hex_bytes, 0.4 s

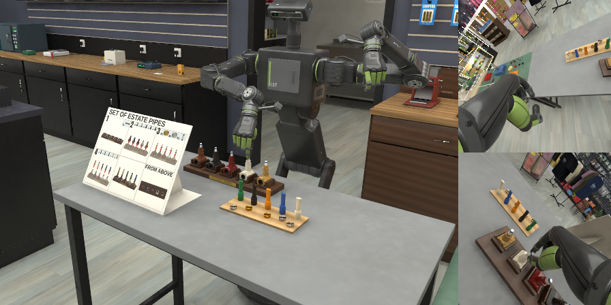R 74 523 1451, -1 100 -4, -28 -5 -96, 0, tips 16 38 125, 16 57 126, 6 44 69, -10 41 61, -22 40 55. L 480 290 1460, 0 100 0, 14 0 99, 9, tips 17 -30 107, 18 -64 108, 7 -44 74, -10 -40 66, -22 -39 60. Base. Camera 642, 0 34 94, 100 -1 0

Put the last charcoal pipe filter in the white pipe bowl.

7F67FD859800800800FF1800800800800800800800800800800800800800800800800800800800800800E6E800800800800800800800800800800800800800800800800800800
